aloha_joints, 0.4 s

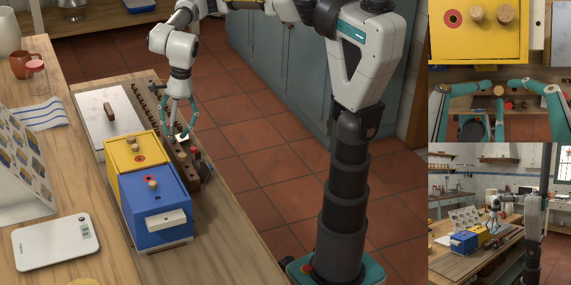R joints 63 68 -67 115 -107 87 -7, 455 -286 153, 15 -2 -99, -62 -78 -7, 35, tips 0 -24 199, 21 12 200, -21 12 199. Torso joints 423. Base. Camera 1084 1137 1212, -39 -72 -57, -87 48 -2
[1.104, 1.189, -1.168, 2.006, -1.871, 1.517, -0.121, 0.20, 0.000, -0.024, 0.199, 0.021, 0.012, 0.200, -0.021, 0.012, 0.199, 0.423, 0.000, 0.000, 0.000]

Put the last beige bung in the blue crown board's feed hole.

[1.012, 1.201, -1.208, 2.036, -1.947, 1.425, -0.082, 0.20, 0.000, -0.024, 0.199, 0.021, 0.012, 0.200, -0.021, 0.012, 0.200, 0.423, 0.000, 0.000, 0.000]
